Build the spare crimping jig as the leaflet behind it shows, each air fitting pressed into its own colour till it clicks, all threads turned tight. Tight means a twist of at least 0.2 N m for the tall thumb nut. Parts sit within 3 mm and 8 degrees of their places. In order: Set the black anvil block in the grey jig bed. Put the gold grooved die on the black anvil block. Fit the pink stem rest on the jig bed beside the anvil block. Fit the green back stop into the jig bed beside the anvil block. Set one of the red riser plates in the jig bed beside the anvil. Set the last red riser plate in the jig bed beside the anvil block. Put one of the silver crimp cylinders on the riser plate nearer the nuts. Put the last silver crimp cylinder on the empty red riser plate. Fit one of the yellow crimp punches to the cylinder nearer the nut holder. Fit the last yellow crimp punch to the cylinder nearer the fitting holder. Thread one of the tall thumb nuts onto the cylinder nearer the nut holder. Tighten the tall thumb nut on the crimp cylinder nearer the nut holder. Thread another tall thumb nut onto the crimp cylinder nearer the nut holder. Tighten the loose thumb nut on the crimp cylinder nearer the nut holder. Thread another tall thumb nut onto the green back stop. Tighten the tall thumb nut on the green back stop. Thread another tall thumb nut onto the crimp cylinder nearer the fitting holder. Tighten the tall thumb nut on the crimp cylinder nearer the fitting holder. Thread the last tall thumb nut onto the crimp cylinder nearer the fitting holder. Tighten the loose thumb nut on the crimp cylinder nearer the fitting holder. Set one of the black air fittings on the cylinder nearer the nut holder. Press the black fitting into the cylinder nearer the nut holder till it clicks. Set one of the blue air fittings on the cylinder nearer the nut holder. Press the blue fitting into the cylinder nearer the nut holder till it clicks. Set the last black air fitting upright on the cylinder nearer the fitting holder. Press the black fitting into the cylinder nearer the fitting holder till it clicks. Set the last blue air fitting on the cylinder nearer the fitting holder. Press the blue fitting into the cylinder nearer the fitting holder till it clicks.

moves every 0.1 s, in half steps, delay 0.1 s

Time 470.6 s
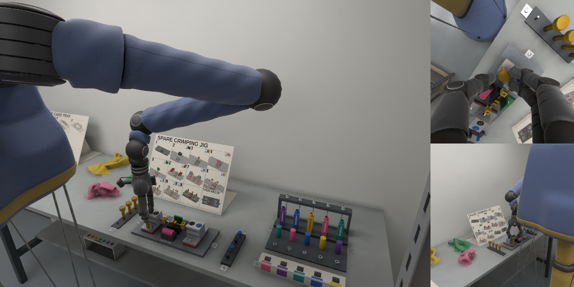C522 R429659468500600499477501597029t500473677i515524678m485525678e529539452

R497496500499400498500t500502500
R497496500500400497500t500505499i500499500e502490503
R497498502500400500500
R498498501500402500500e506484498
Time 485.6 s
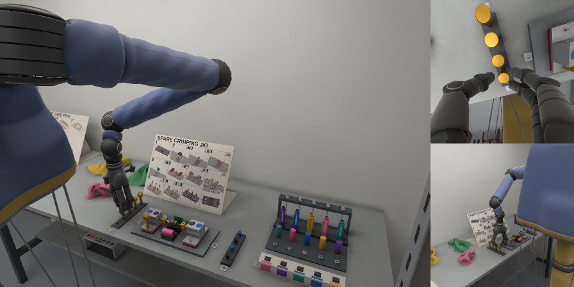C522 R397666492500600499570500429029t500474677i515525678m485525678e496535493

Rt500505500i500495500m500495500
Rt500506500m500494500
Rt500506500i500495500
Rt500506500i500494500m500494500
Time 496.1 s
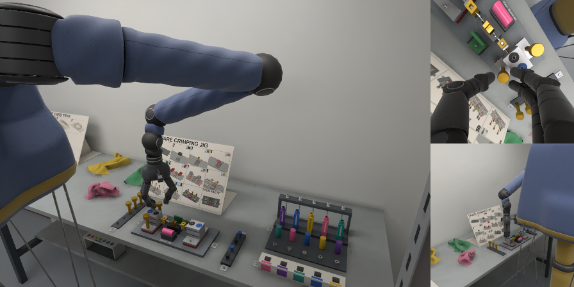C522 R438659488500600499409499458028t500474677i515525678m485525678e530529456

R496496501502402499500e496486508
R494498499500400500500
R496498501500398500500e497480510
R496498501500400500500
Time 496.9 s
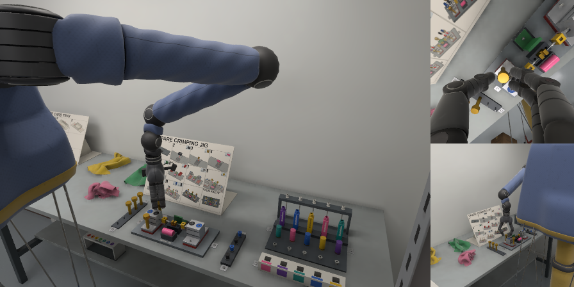C522 R437659489500600499531499405028t500474677i515525678m485524678e528523461

R495498496500400500500e498484507
R495498496500398500500
R498498497500400500500
R496498498500400500500e498482507
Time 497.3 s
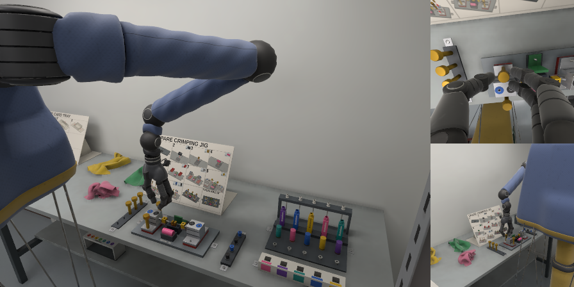C522 R436659488500600499587499450028t500474677i515525678m485524678e526519464

R498498497500398500500
R498496497500400500500
R498498497500402500500e499480506
R498498497500400500500
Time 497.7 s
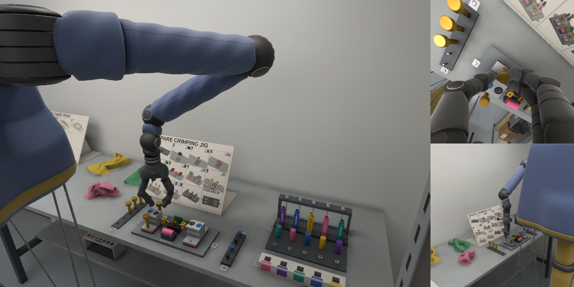C522 R436659488500600499598500520028t500474677i515525678m485524678e525516466

R499498498500398500500
R499496498500424500500
R498496497500464500500
hold
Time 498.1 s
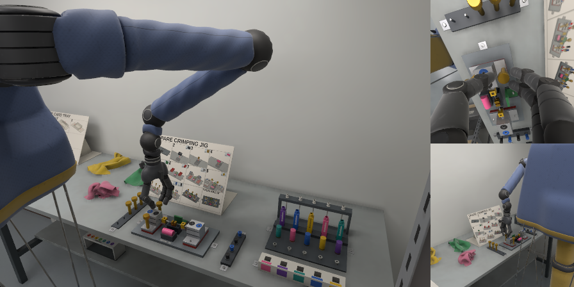C522 R437659488500600499564501576028t500474677i515525678m485524678e524512468

hold
R497498500t500501500i500499500m500499500
R497498500499502498500t500505500i500495500m500494500
R497498500499504498500
R496498501499510498500t500505500i500495500m500494500
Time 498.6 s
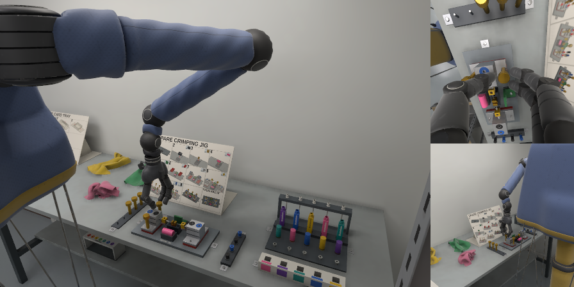C522 R437659487500600499562501579026t500475677i515524678m485523678e524512468

R497498500500516500500t500503499i500498499m500497499
R496498498500536500500t500512495i500492497m500490496e504506492
R496498498500558500500t500514494i500490496m500488495
R496498501500580500500t500511495i500492497m500490496
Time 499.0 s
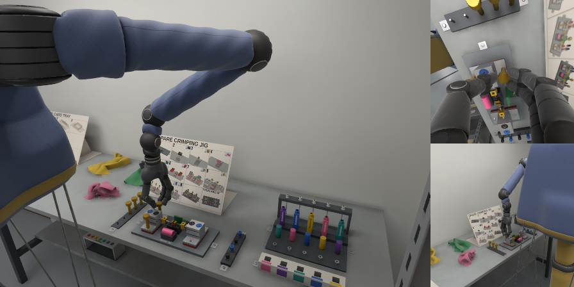C522 R437659487500600498572501569016t500481676i515519677m485519678e524513468

R497496502500592500500t500515494i500488496m500487495e508514484
R497496502502598499500t500518492i500486495m500485494
R497496502502600499500t500520490i500484493m500483493
R497496502502600499500t500521490i500483493m500482493
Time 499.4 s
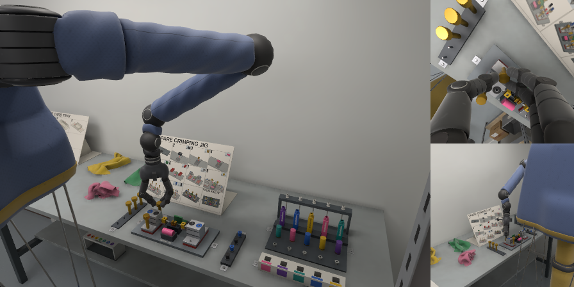C522 R436659488500600498599500513012t500483675i515517677m485517677e525516466

R498496501500600500500t500520491i500484494m500483494e507518482
R498496501500602500500t500519491
R498496501500600500500t500519492m500484494
R500496500502600499500t500518492i500485494m500485494e509512483
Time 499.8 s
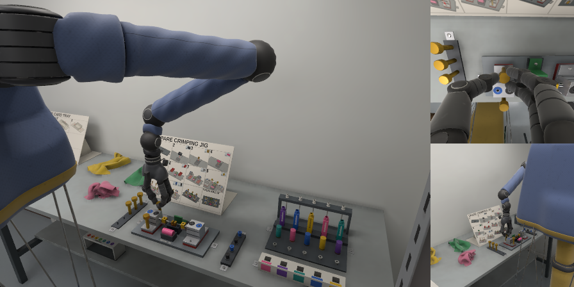C522 R436659489500600498583499444012t500483675i515517677m485517677e526520463

R500496500500600497500t500517493i500486495
R500496500499600498500t500516493i500487495m500487495
R499496498500600500500i500488495
R499496498502600499500t500515494i500488496m500488496e510516480
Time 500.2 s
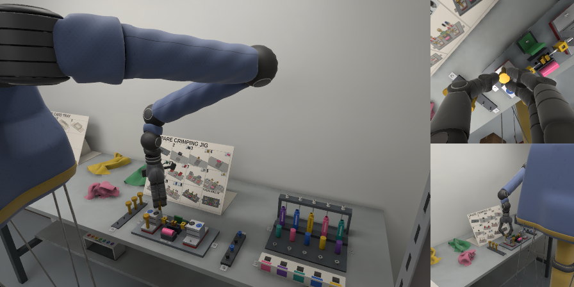C522 R437659489500600498525498403012t500483675i515517677m485517677e527524461

R500496497502600499500t500514494i500489496
R499496498502600499500m500489496e508510484
R498496497500600500500t500513495
R498496497499600498500t500512495i500490496m500490496
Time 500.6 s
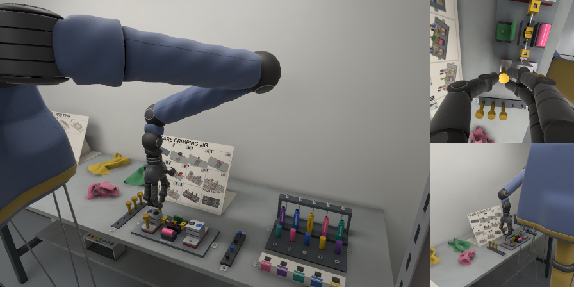C522 R437659489500600499454499411012t500482675i515517677m485517678e529527458

R499496496499600498500i500491497m500491497e507518482
R498498497502600499500t500511496
R498498497502602499500e507514482
R498496497500600500500i500492497m500492497
